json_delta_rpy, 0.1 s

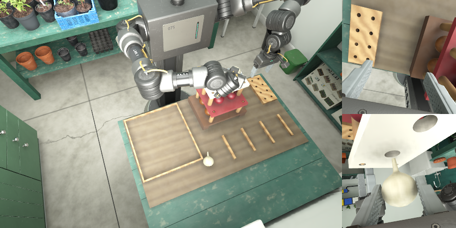R 432 136 322, -54 63 -55, -76 -65 0, 51. L 427 310 248, 0 0 -100, 1 -100 0, 80. Base. Camera 910 -359 1068, -45 17 -88, 36 93 0

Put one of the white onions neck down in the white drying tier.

{"right": {"position": {"x": -0.2, "y": 0.2, "z": -5.2}, "rotation": {"roll": 0.1, "pitch": 0.2, "yaw": 0.0}, "grip": 0.40}}
